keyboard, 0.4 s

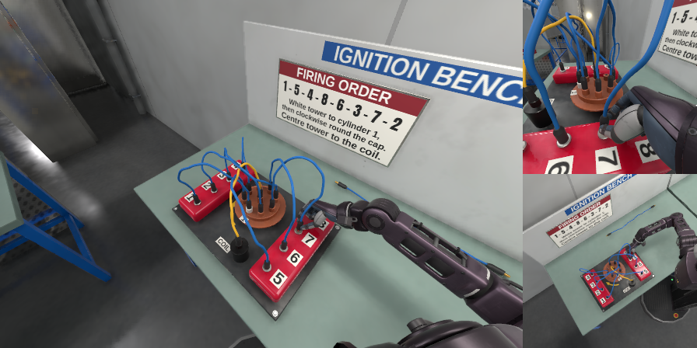R 113 503 296, -60 78 -18, -30 -1 95, 3, tips 13 28 104, 13 50 105, 6 38 53, -9 36 47, -18 35 43. Base. Camera 1424, 0 72 70, 100 0 0

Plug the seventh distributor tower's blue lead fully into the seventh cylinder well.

> a1 f3 s1 x3
